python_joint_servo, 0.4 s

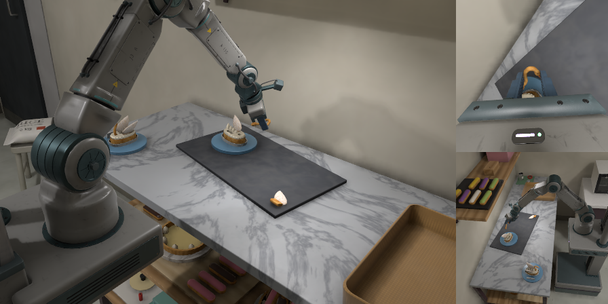R joints -8 38 -10 99 24 12 27, 713 9 944, 54 0 -84, -61 -68 -40, 32. Torso joints 530. Base. Camera -248 -661 1454, 67 57 -47, 66 -75 2
arm.servo_j([-0.142, 0.665, -0.171, 1.720, 0.417, 0.204, 0.473])
arm.gripper.move(0.032)
torso.move(0.530)
base.move(0.000, 0.000, 0.000)

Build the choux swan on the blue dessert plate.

arm.servo_j([-0.356, 0.638, -0.337, 1.845, 0.317, -0.014, 0.431])
arm.gripper.move(0.031)
